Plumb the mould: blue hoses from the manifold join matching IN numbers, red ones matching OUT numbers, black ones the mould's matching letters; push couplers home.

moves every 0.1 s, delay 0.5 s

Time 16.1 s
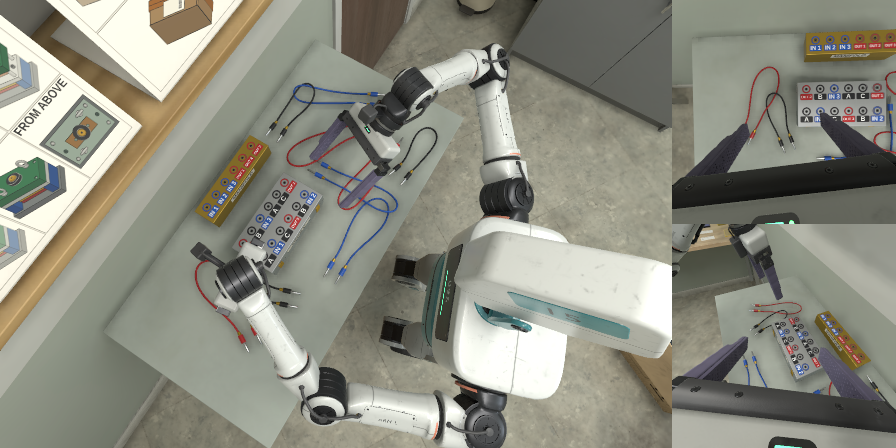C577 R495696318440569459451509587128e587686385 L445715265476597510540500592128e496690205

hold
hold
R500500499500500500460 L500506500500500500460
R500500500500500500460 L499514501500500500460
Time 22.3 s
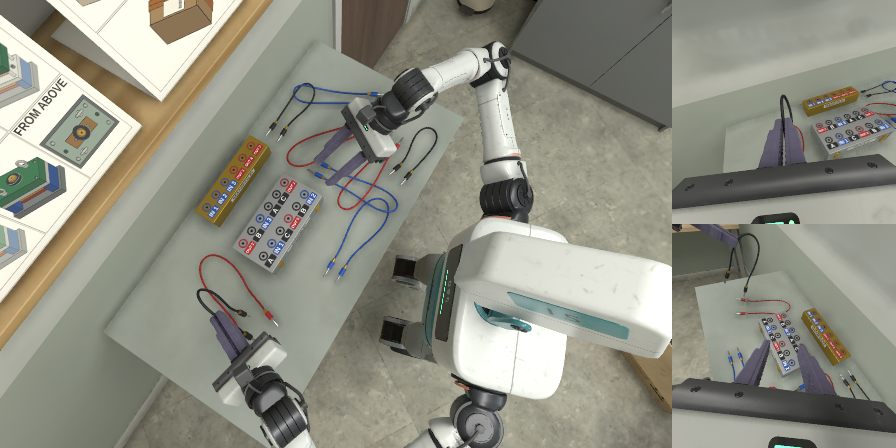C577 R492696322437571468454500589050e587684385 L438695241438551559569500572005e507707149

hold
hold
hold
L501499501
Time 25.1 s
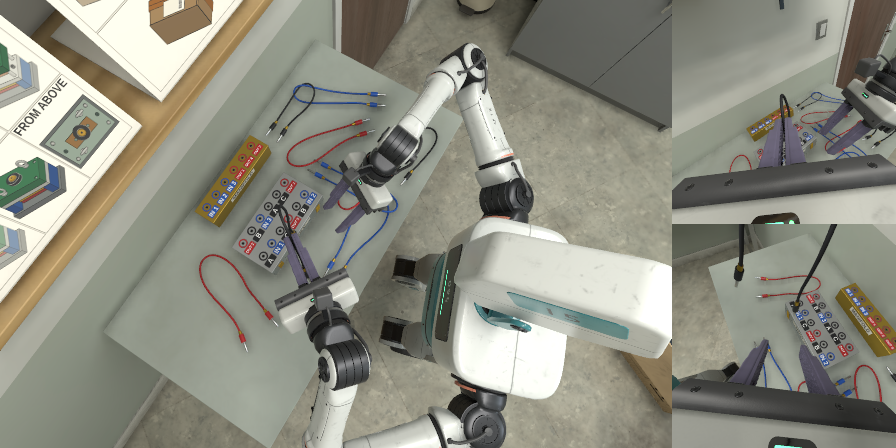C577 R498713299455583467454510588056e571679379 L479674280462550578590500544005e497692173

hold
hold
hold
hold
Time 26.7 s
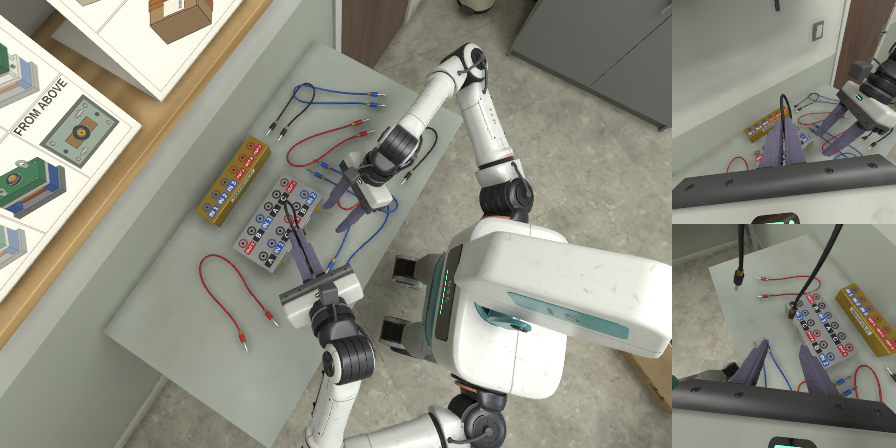C577 R498713299455583467454510588056e571679379 L481673281463550578590500543005e496691175

hold
hold
hold
hold
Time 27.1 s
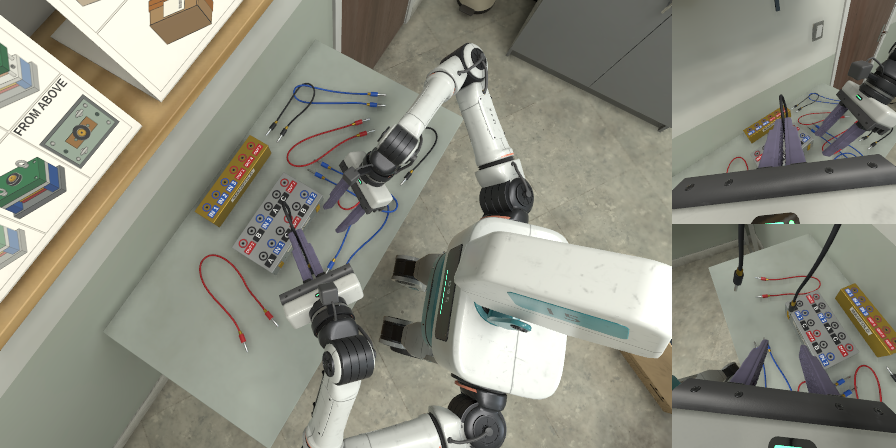C577 R498713299455583467454510588056e571679379 L481673281463550578590500543005e496691175

hold
hold
hold
hold
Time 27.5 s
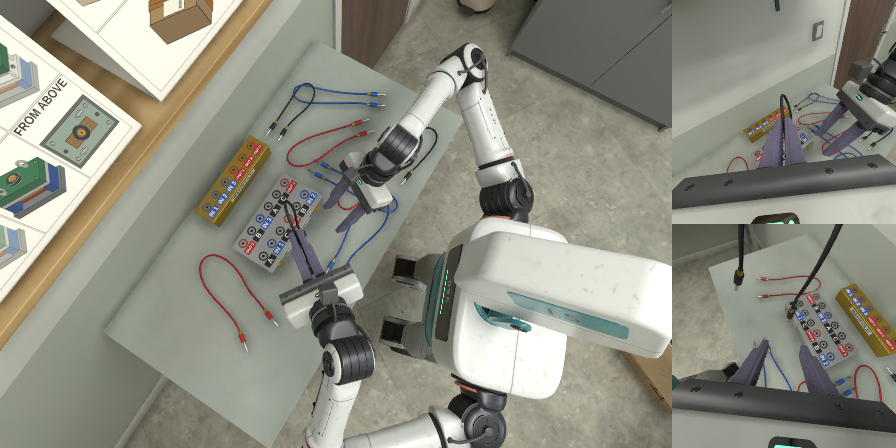C577 R498713299455583467454510588056e571679379 L481673281463550578590500543005e496691175

hold
hold
hold
hold
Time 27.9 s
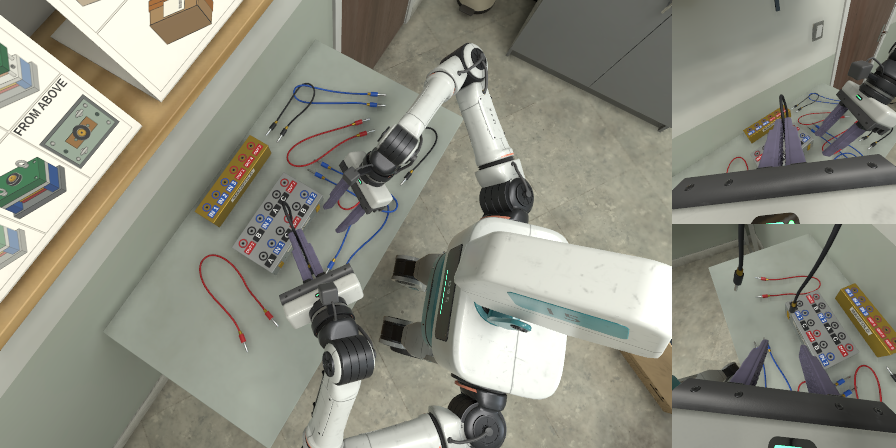C577 R498713299455583467454510588056e571679379 L481673281463550578590500543005e496691175

hold
hold
hold
hold
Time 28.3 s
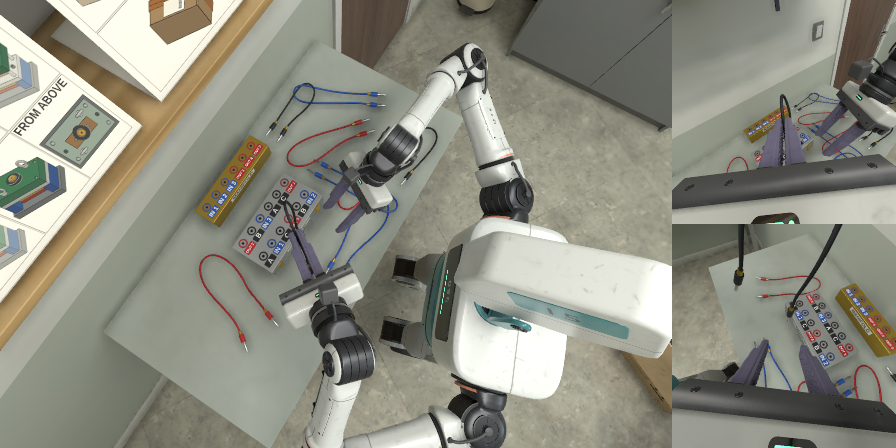C577 R498713299455583467454510588056e571679379 L481673281463550578590500543005e496691175

hold
hold
hold
R497501499499500501489 L501500499
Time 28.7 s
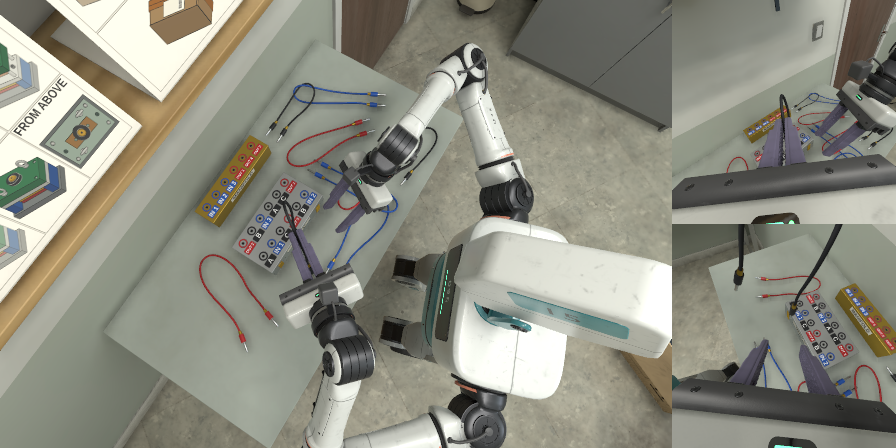C577 R498713299455583467454510588056e571679379 L481673281463550578590500543005e496691175

R493502497498500503500 L502500499
R487504496497500506500e503503502 L501500500
R483505494495500508500 L499500501
R480505493495501509500 L498500501
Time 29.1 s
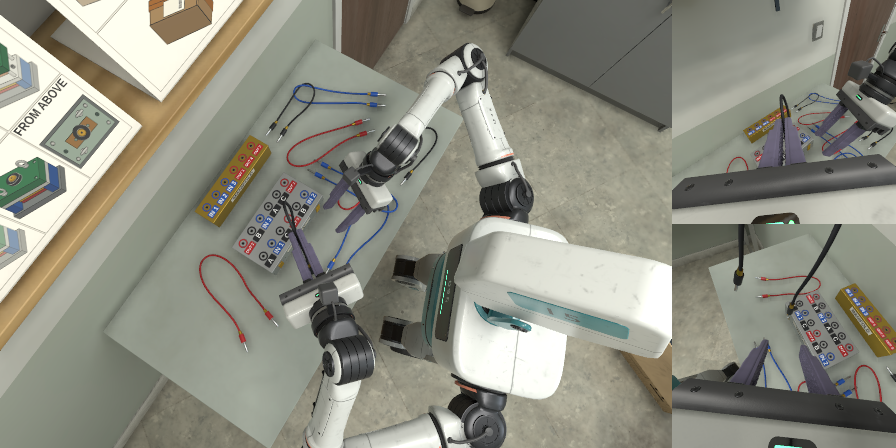C577 R498713299455583467454510588056e571679379 L481673281463550578590500543005e496691175

R479506493495501508500 L497500500
R480504492496500506500 L499500499
R482502492497500504500 L501500498
R483501492 L502500498
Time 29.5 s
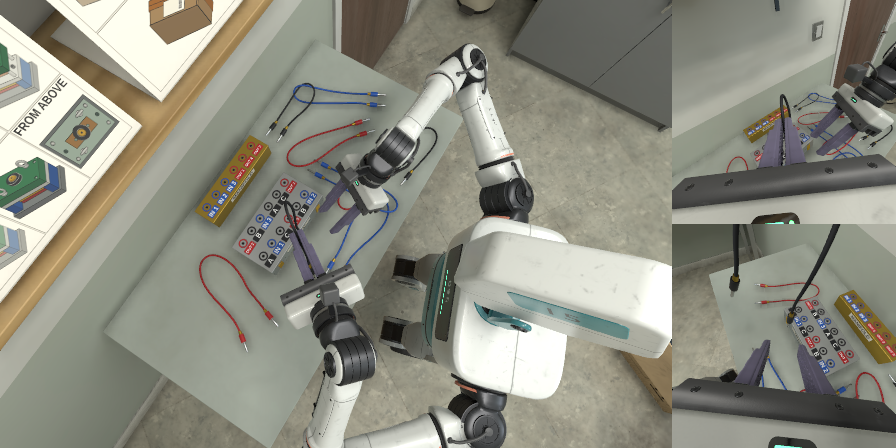C577 R494714298450579464453510588045e571680380 L481673281463550578590500543005e496691174

R484500492 L502500499
R485500492 L501500501
R486500493 L499499502
R490500495
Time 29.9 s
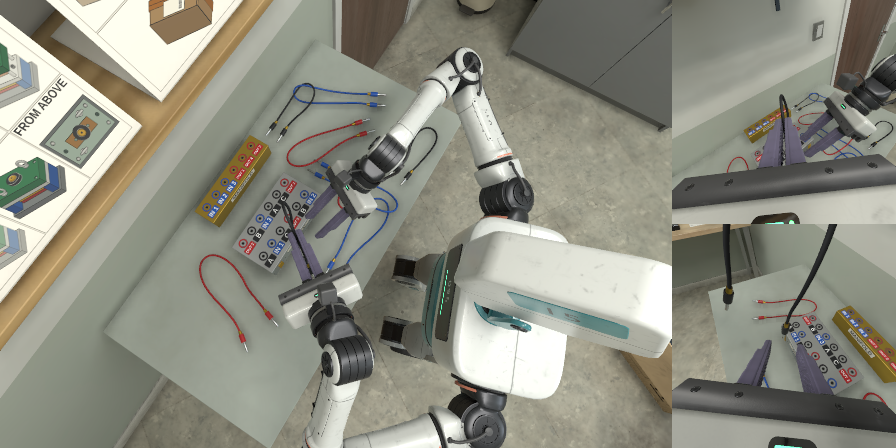C577 R485716294442571460453511587045e570684380 L481673281463550578590500543005e496691174

R494500496
R497499498
hold
hold
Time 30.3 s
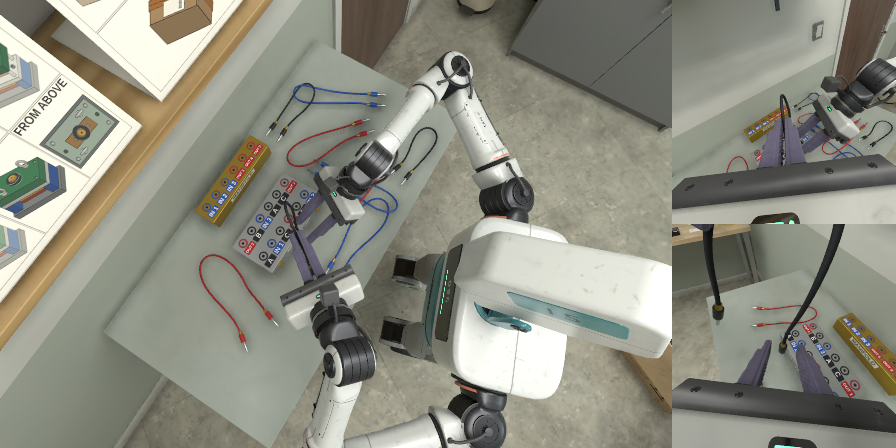C577 R478716291442570459453512587045e564683377 L481673281463550578590500543005e496691174

R500500500500500501460
R500500500500500501460
R500501500500500500460
hold
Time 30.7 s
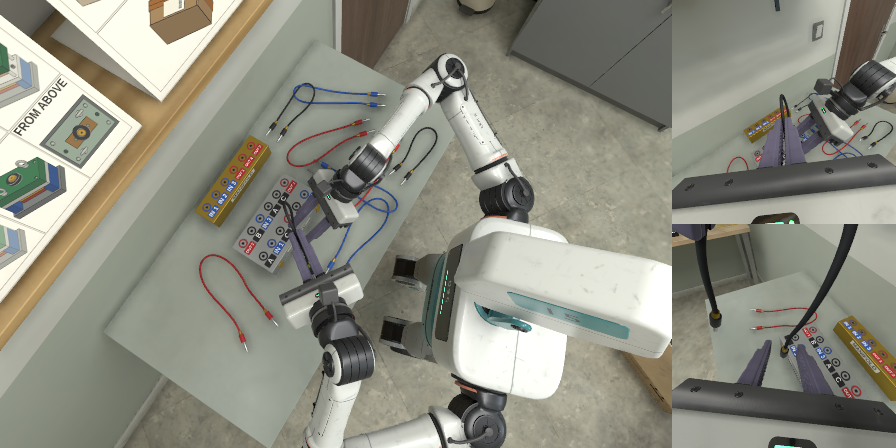C577 R476716289442570459453512587045e561683375 L481673281463550578590500543005e496691174

R500500500500500500472
hold
hold
hold
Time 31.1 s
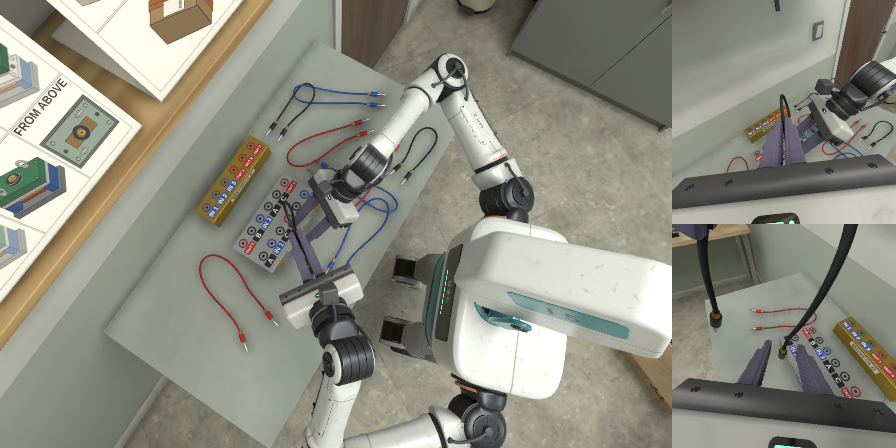C577 R476716289441570459453511587039e561683375 L481673281463550578590500543005e496691174

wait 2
R496501504500501500500 L495505503500502500500
R491503509501503500500 L489511505500505500500
R482506518502506501500 L482517508500508500500
R474508525503509501500e497499498 L478520510500509500500
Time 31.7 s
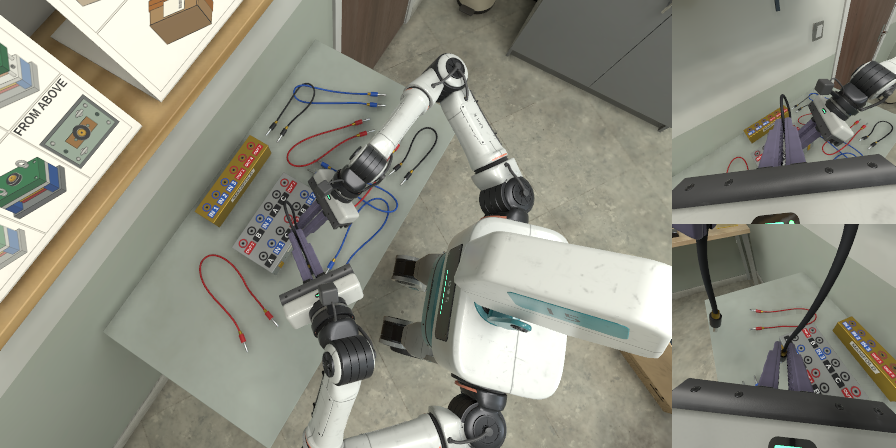C577 R476716289441570459453511587012e561683375 L481673281463550578590500543005e496691174

R467510532503511501500e494498496 L474524512500511500500
R463510536504513502500 L471527513500512500500
R464512536504513502500 L470528513501513500500
R466514533504512502500 L470528513500513501500
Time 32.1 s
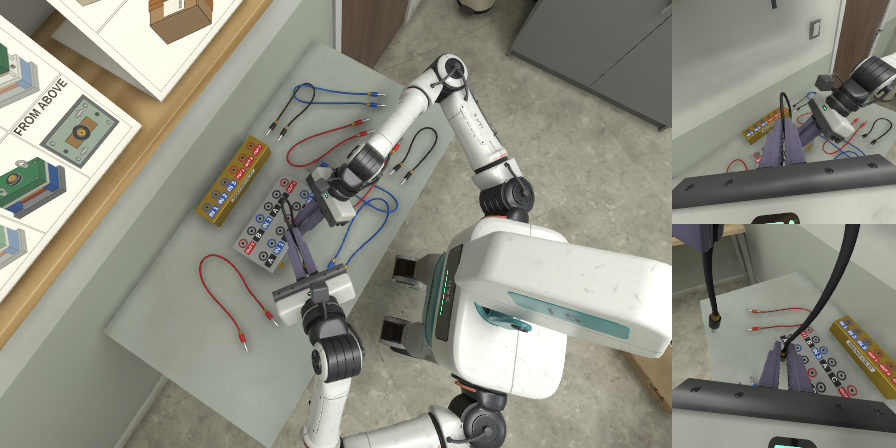C577 R473717292440570462456510589012e561683375 L478677283467550580592500538005e496694174

R473518527504509502500 L472526512500512501500
R481522519503507502500 L475524511500510501500
R490525511 L480519508500508501500
R497524504 L485514506500506501500
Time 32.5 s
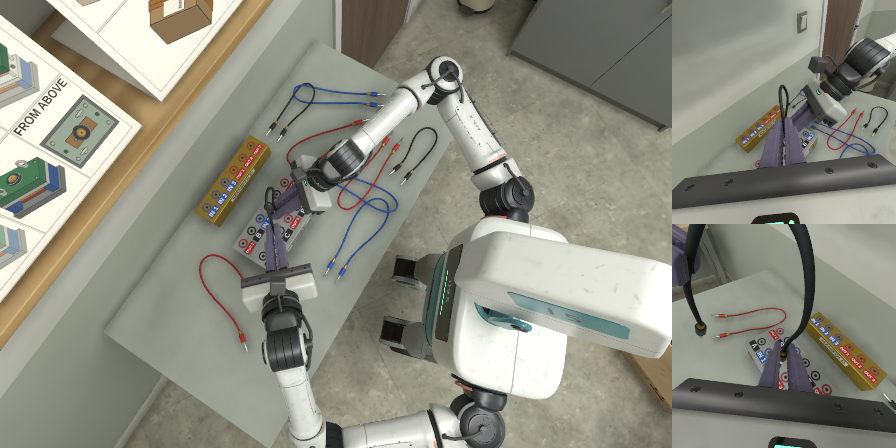C577 R458722306433570476471505596012e558684374 L466688288482550585598499521005e495703177

R500518501 L491508503500503500500
R501511499 L495504502500502500500
R500505499
hold
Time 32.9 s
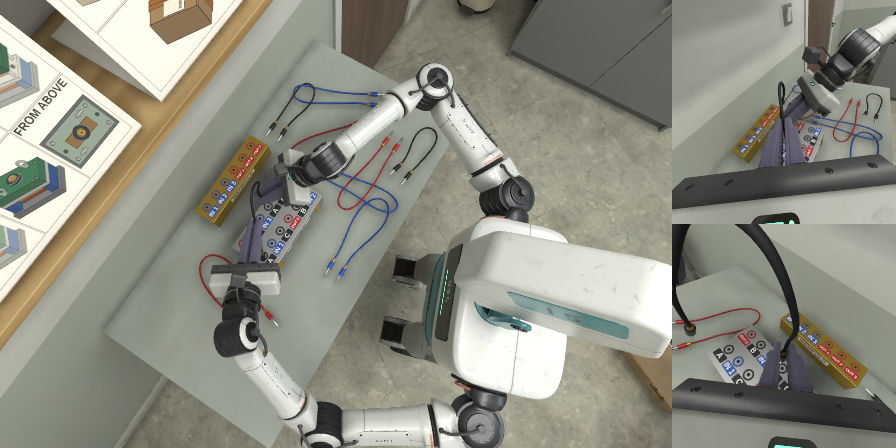C577 R448731316429570488484500599012e554687372 L454699293497550587600500504005e495708185

hold
hold
R502505501e502498501 L500500500499500500500
R503509502
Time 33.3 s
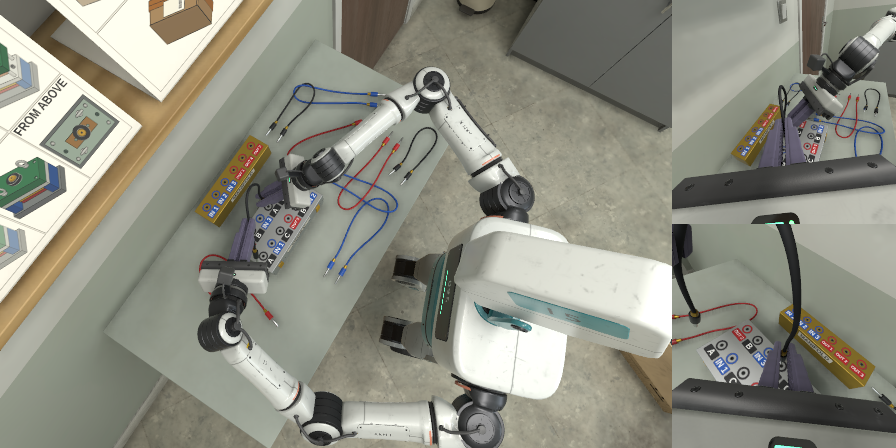C577 R447738317429569488484500599012e553690372 L450702294502549587600500498005e494708190

R501511502
R498512502
R498511501
R499510500
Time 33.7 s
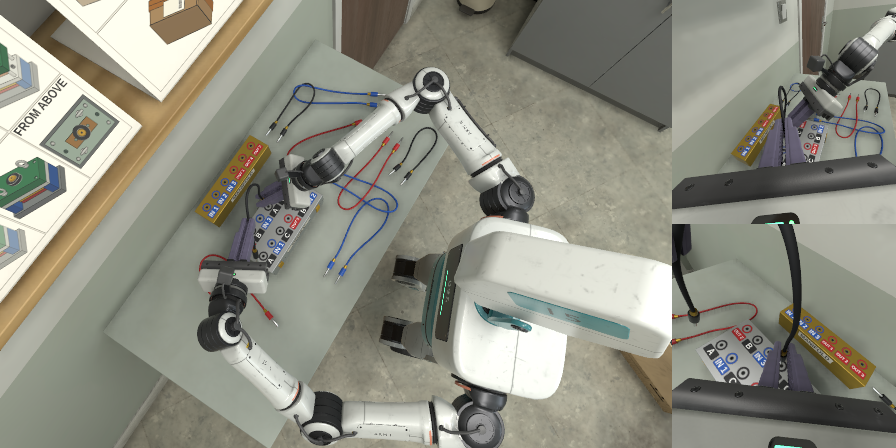C577 R447738317429569488484500599012e553691372 L450702294501550587600500498005e494708190

hold
R500502500
hold
hold
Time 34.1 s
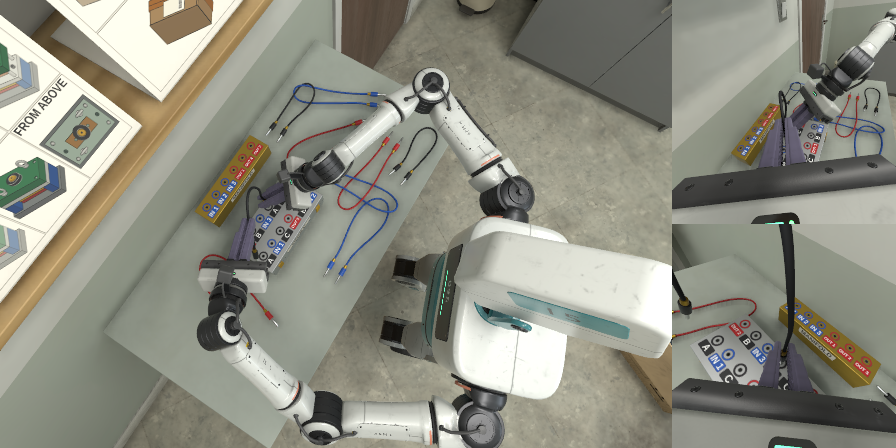C577 R447743318429570488484500599012e554692373 L450702294501550586600500498005e494707190

R501508500
R501516501500500499500
R502525502500501496500
R503532502500501494500
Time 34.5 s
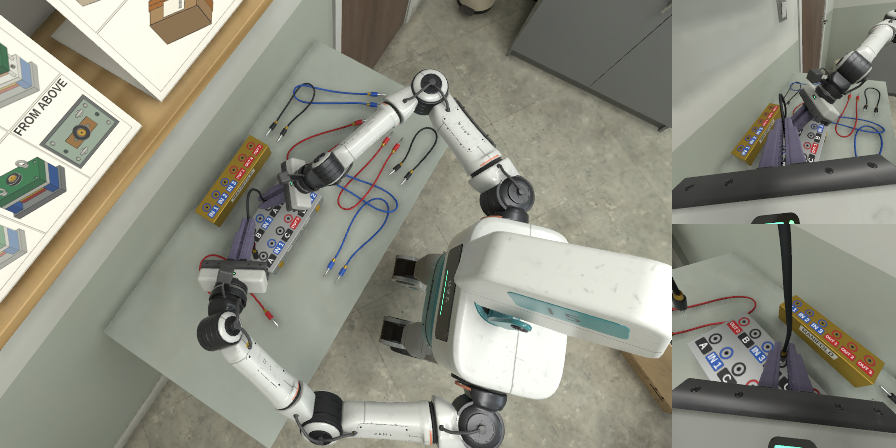C577 R447745318429569488484500599012e553693372 L450702294501550586600500498005e494707190

R504536503500501493500
R505542503
R504538503501500493500
R505532503
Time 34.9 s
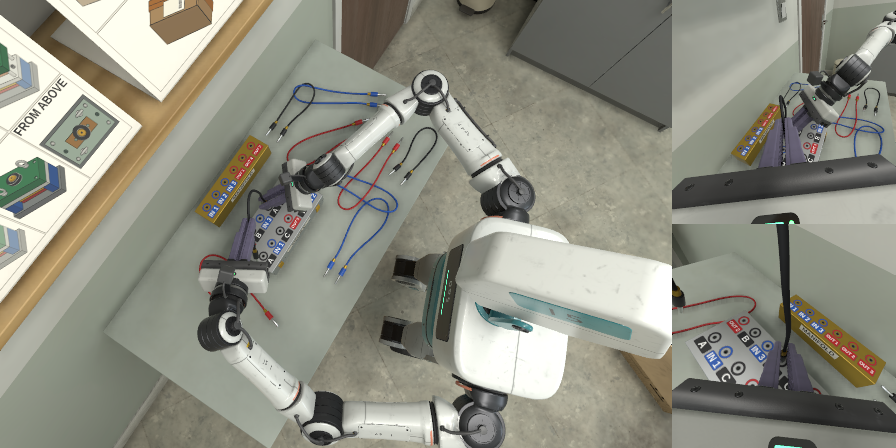C577 R447747318428569488484500599012e554694373 L450702294501550586600500498005e494707190

hold
hold
R503515501500500496500e499498499
R501501500500500500500
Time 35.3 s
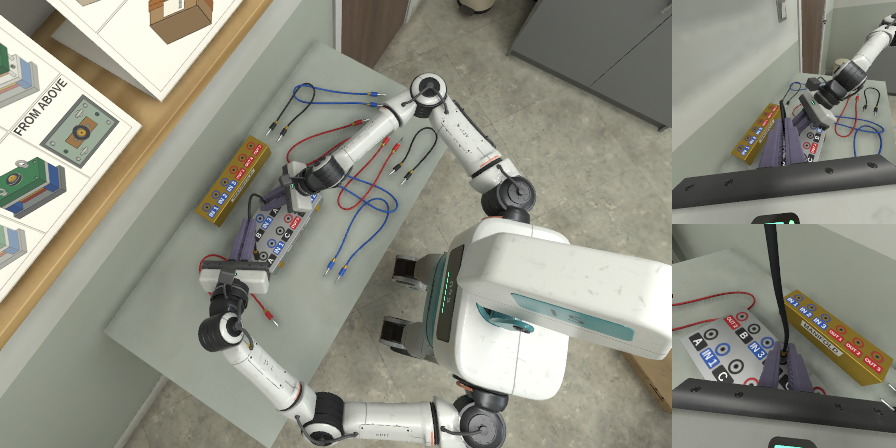C577 R447750318429569488484500599012e553696372 L451702294501550586600500498005e494707190

R501498499
R500497499
L501499499
hold
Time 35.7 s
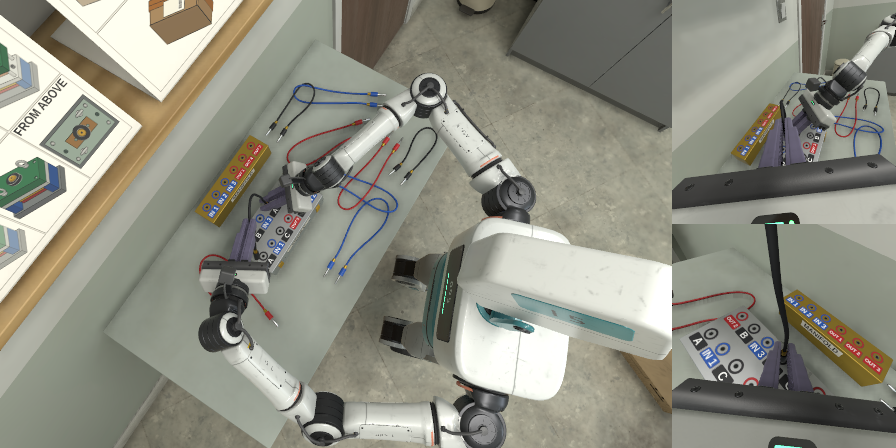C577 R447750318429569488484500599012e553696372 L451702294501550586600500498005e494707190

R501497500
hold
R501497500500500501513
hold
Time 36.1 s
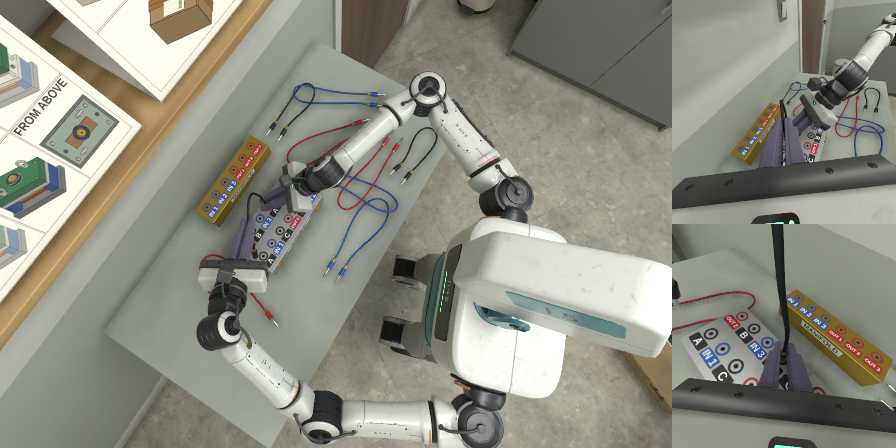C577 R447750318429569488484500599012e553695373 L450702294502550586600500498005e494708191

hold
hold
hold
hold
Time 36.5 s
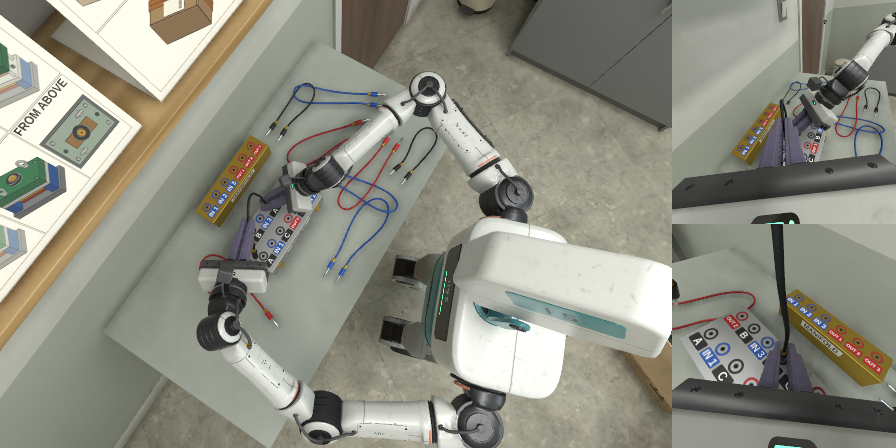C577 R447750318429569488484500599012e553695373 L450702294502550586600500498005e494708191

hold
R502499500
R506495501
R511488501
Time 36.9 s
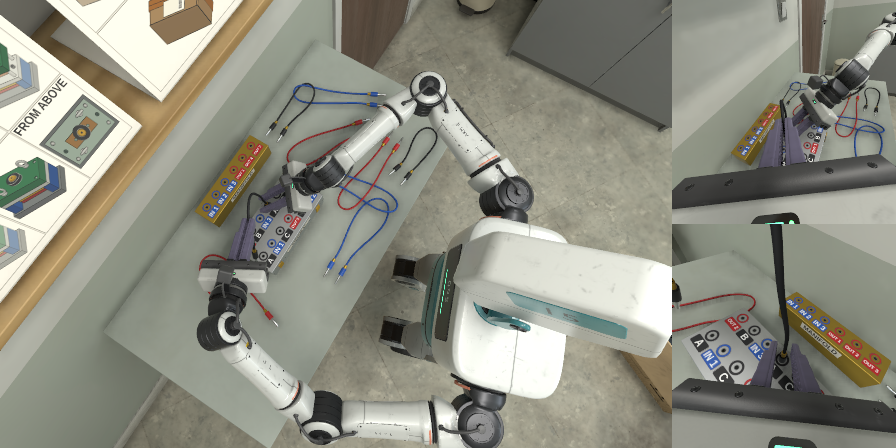C577 R447749318428568488484500599025e554695373 L450702294501550586600500498005e494708191

R517482501500500499523
R519478496497499499500
R519477489494499498500
R516480479491499497500
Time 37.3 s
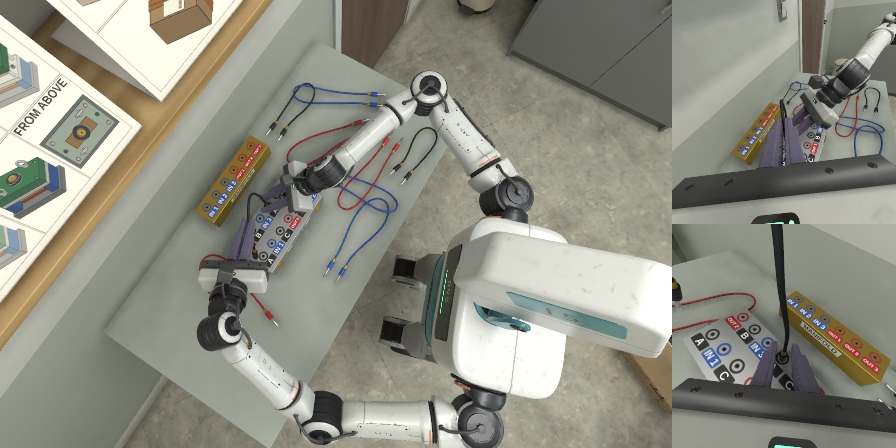C577 R448749318428569488484500599025e554695373 L450702294501550586600500498005e494708190

R511483469488498496500e499493499
R509486463485497496500e496494497
R508486460484497496500e493500496
R508486459483497495500e491503495
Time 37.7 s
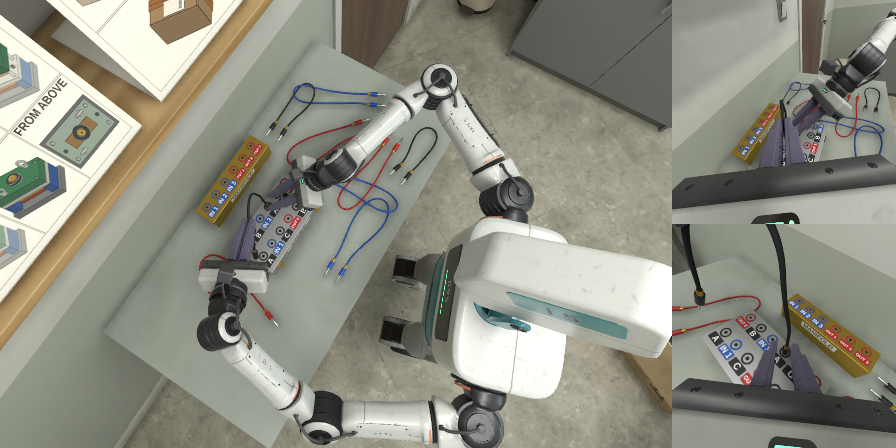C577 R455740317429569486483503599027e559692376 L450702294502550586600500498005e494708191

R507486460484497495500e491502495
R507486464485497496500e492502495
R506488468487498496500e493502496
R505491477490498497500e495502497
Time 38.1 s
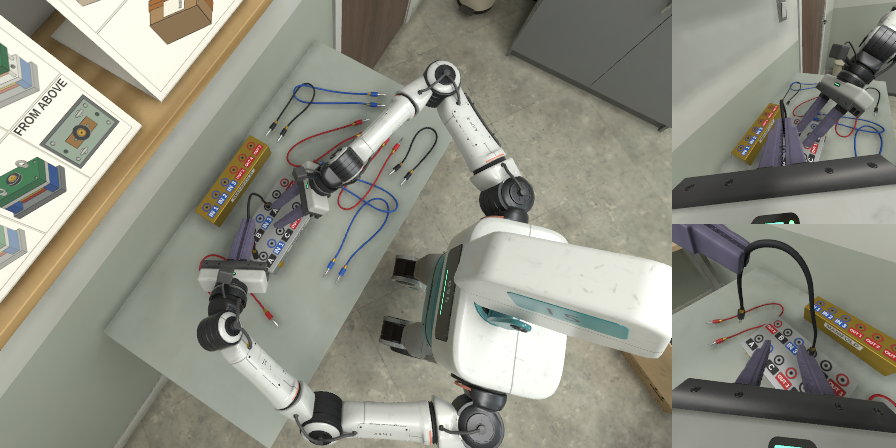C577 R460733303434569470481523595048e559690376 L450702294501550586600500498005e494707190

R503495485494499499500
R501498493497500500500
hold
hold
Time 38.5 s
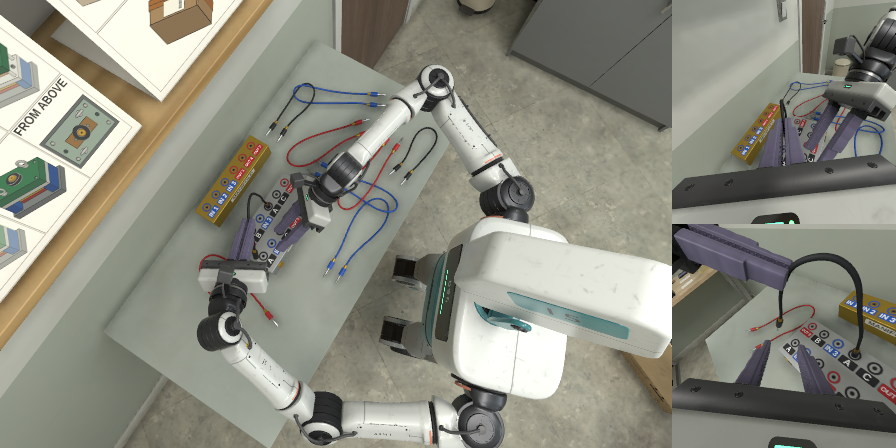C577 R464727286440564452480546587048e556691374 L450702294501550586600500498005e494707190

R495502501500500503488
R489505502500501506500
R481509502501502508500
R473510501501503510500
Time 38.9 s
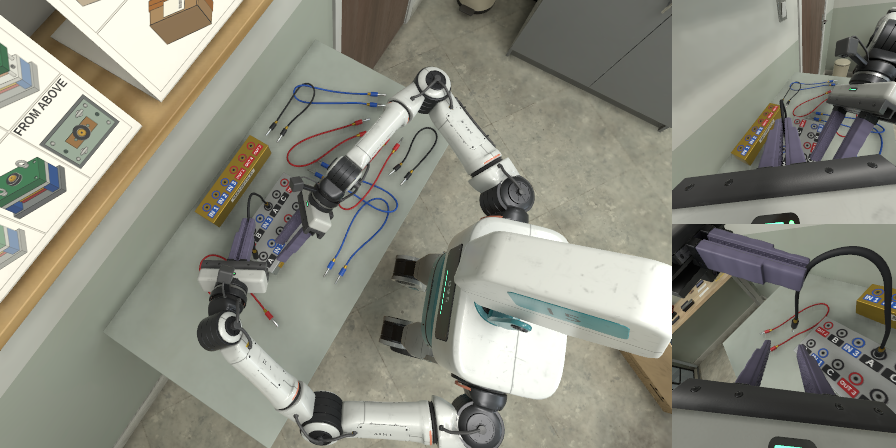C577 R465725281442561447480553582048e554691373 L450702294501550586600500498005e494707190

R470505498501503509500
R472501497
R479498497500501502500 L500499500501500500500
R488498498
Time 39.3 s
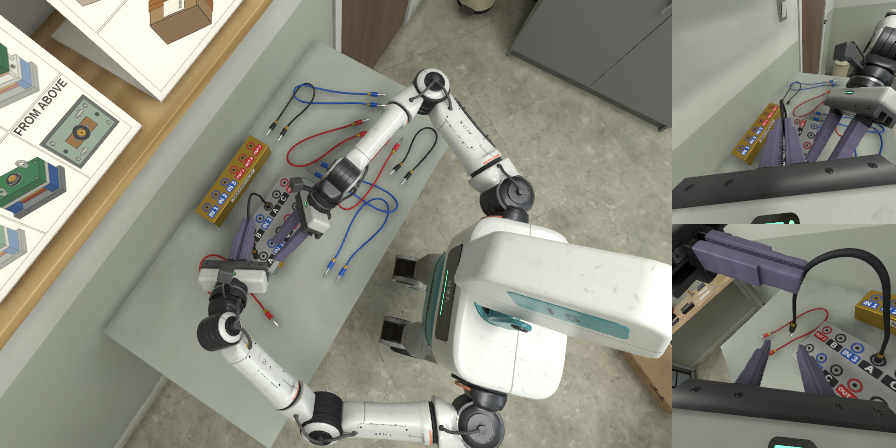C577 R461726281438558447478552583048e554692373 L450702294501550586600500498005e494707190

R495499499
R498499500
Re500497500
R500500500500500500464
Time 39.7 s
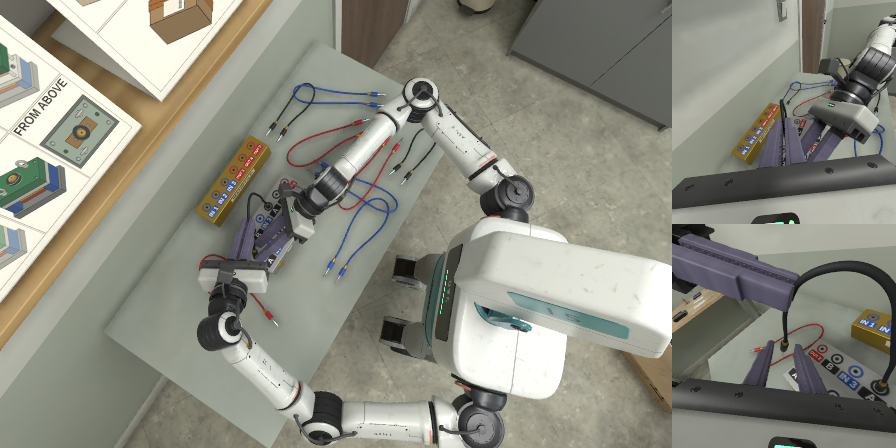C577 R449728280431552450475549584036e548696369 L450702294501550586600500498005e494707190

hold
hold
hold
hold
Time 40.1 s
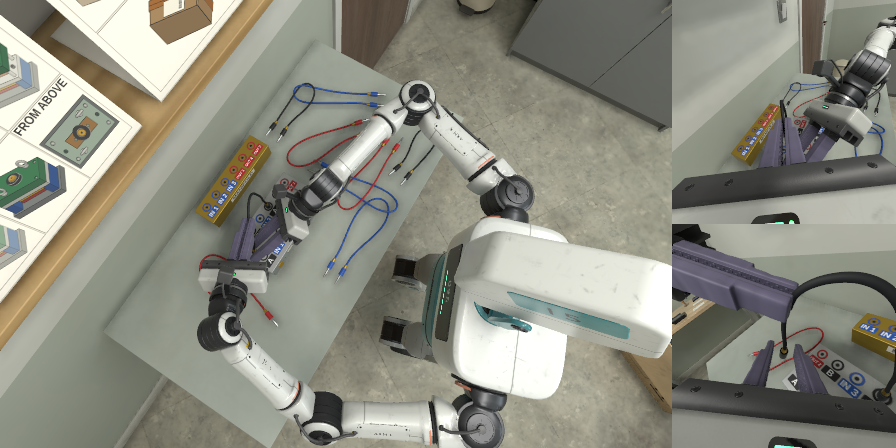C577 R447728280431552450476549584036e546696367 L450702294501550587600500498005e494708190

hold
hold
hold
L500500500500500500517
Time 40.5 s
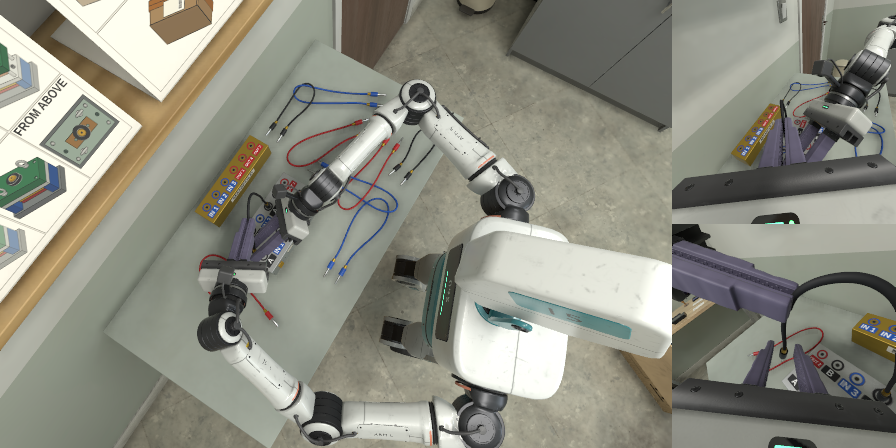C577 R447728280431552450475549584030e546695367 L450702294501550587600500498005e494707190

hold
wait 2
L500499498
L500497495
L500494488499500500500
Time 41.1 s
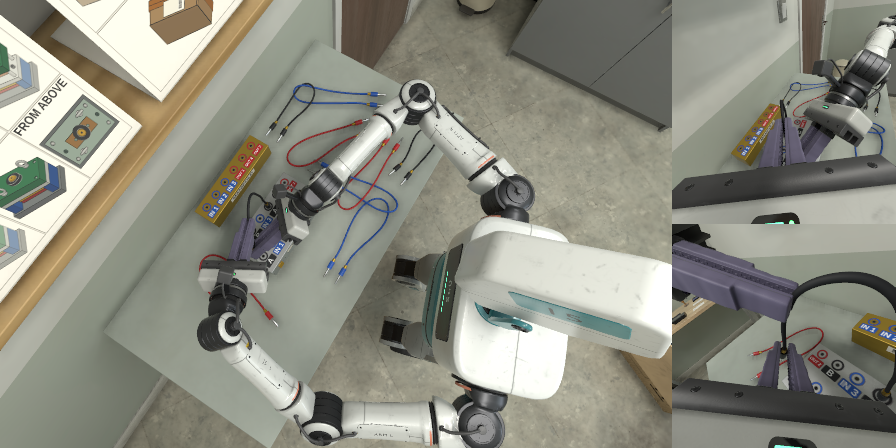C577 R447728280431552450475549584013e546695367 L450702294501550587600500498005e494707190

L500490480
L499487473497500500500
L499486468495500500500
L499488471495500500500
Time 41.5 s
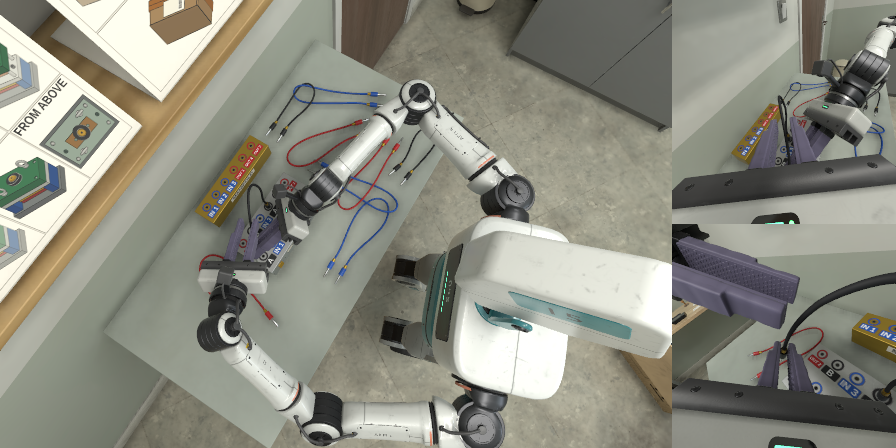C577 R447728280431552450476549584013e546695367 L450702294501550587600500498022e494707190

L499492479496500500500
L500496488497500500500
L500499495
hold
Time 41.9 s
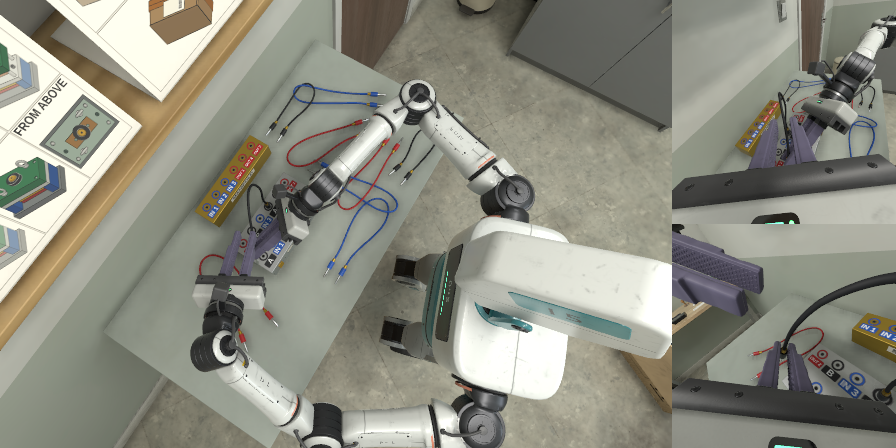C577 R447728280431552450475549584013e547695367 L450697284501553585600500499022e494705185

hold
hold
R500500500502501500500 L502500495499498500528
R500500500504502499500 L504500489499496500500
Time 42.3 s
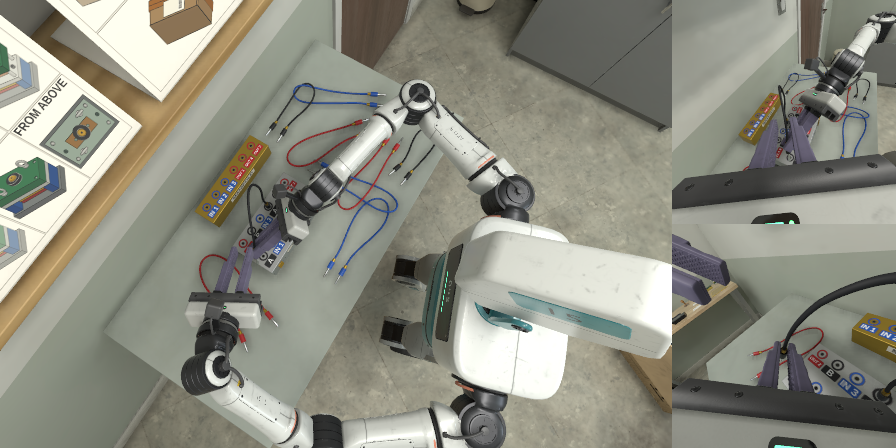C577 R447728280431552450476549584013e547695367 L450694276501557582600500499022e495700181

R500500500507504498500 L508501478498492499500
R499501501509506498500 L512501468497488499500e507510468
R500500500512508498500e488483485 L515500460496486499500e512509461
R500500501514509497500 L516500455496484498500
R499499501515510497500 L518501452496483498500
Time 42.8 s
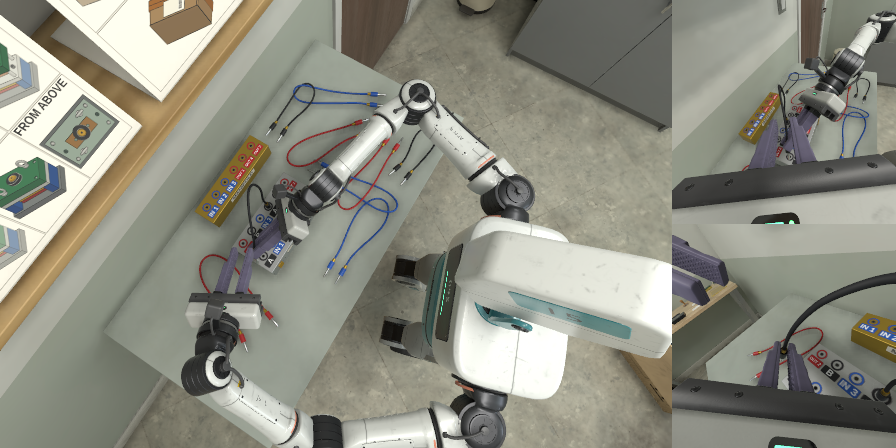C577 R447728280430552451476548585013e546695367 L450694275500558582600500500022e495700180

R499500502515510497500 L518502452495483498500
R500500502514510497500 L518501452495484498500
R501501502514509497500 L518500453495484498500
R501505501512508498500 L517501457496485498500
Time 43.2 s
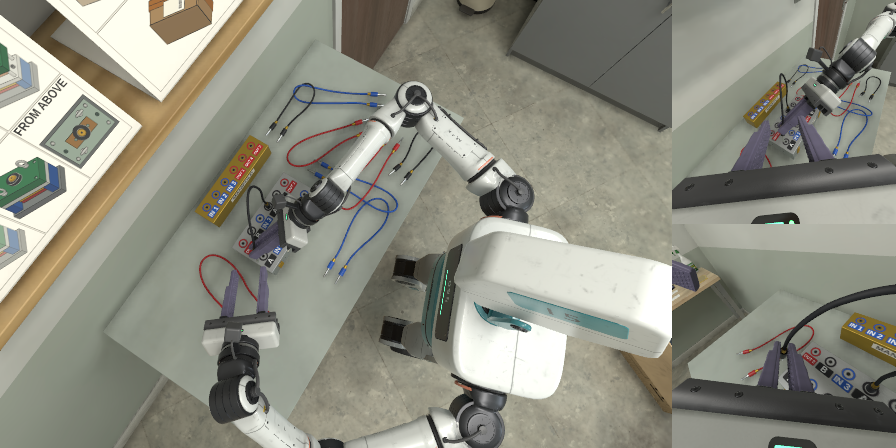C577 R447728280428560464485536592013e542690363 L455694262487561578599499517050e498704166

R500511501509506499500 L514500464496488498500
R500517500506504499500 L510501474497492498500
R500520500503502499500 L506500485498495499500
R500516500 L503501493
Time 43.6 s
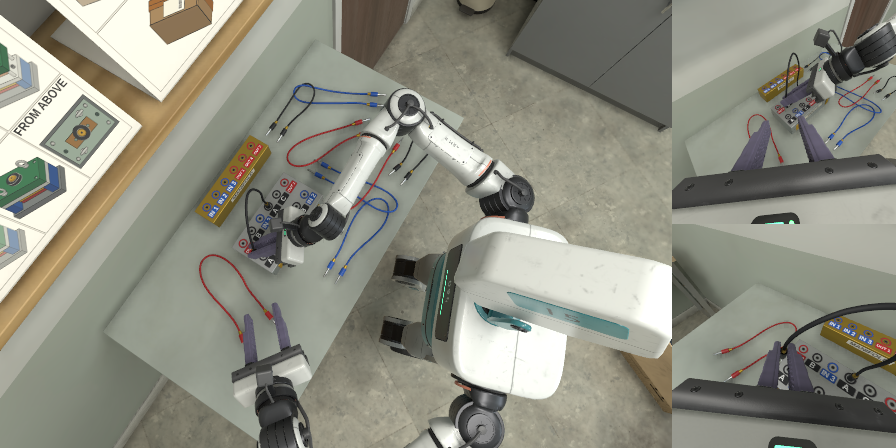C577 R447728281428568489500516599013e535682352 L463695241469566568591499542050e508703148

R500511500 L501500498500499500500
L500500500
hold
hold
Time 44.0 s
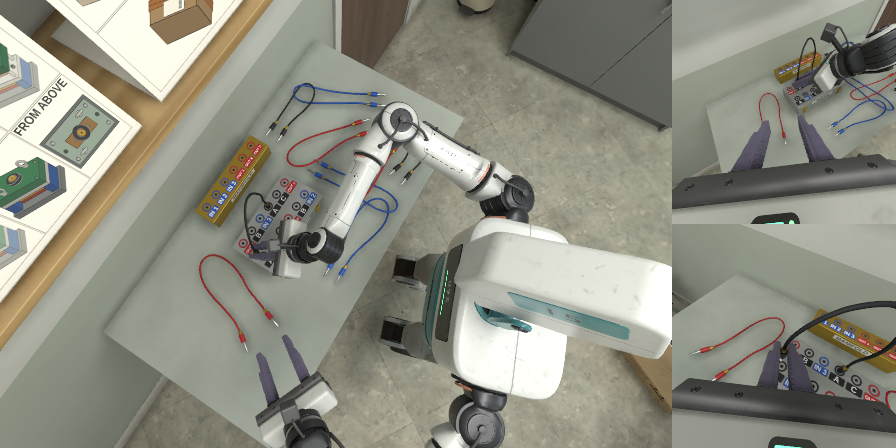C577 R447733281429570506510501600013e531680343 L470695225458570558581500559050e516701137

hold
R500500500
R501502500
R502506501501500500500e500500500
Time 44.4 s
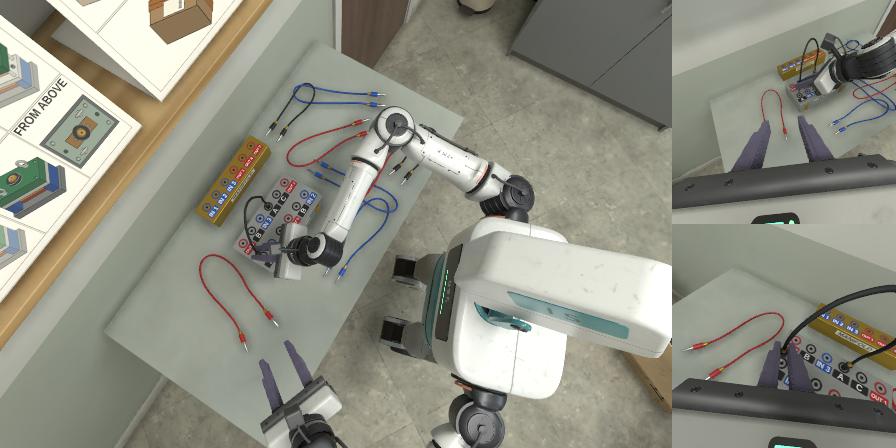C577 R447738281429570507510500599013e530682342 L470695223457570556579500561050e518701136

R502510502e500501501
R499511502e499504500
R498512501e499505500
R499511500
R500509500
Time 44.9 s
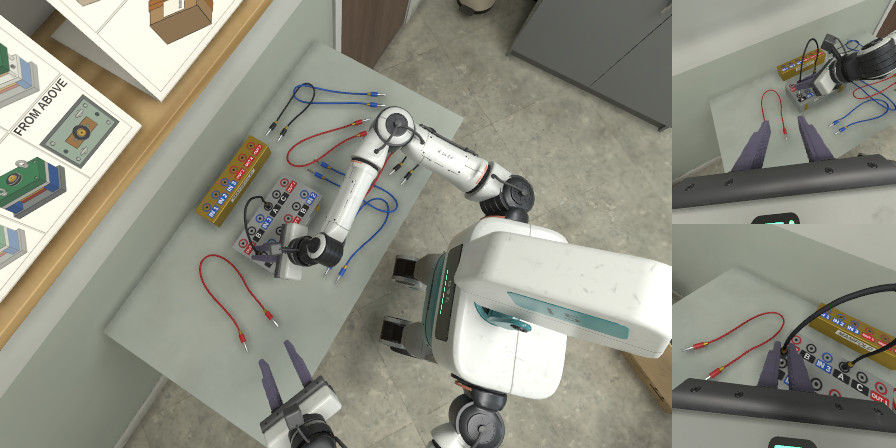C577 R447738281429570507510500599013e530682342 L470695224457571556579500561050e518701136

hold
hold
R500509501
R501517501500500498500
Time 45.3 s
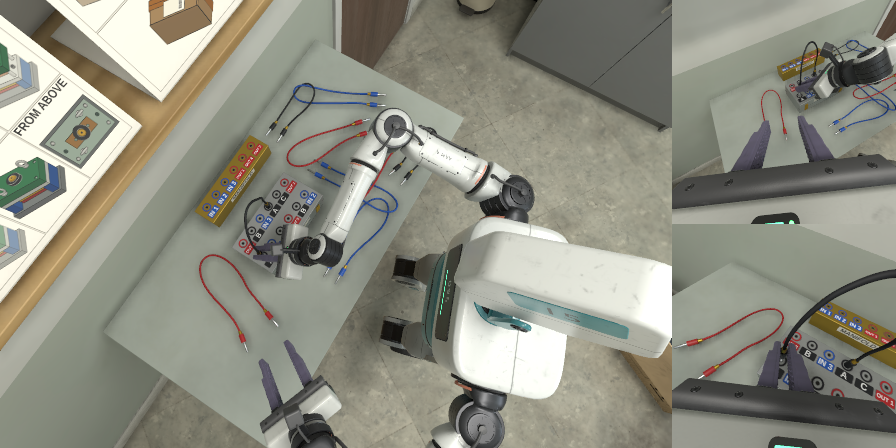C577 R447743282429570507510500600013e530684342 L470695224457571556579500561050e518701136

R502526501500500496500
R503532501501500494500
R504537502501500493500
R504542502500500491500
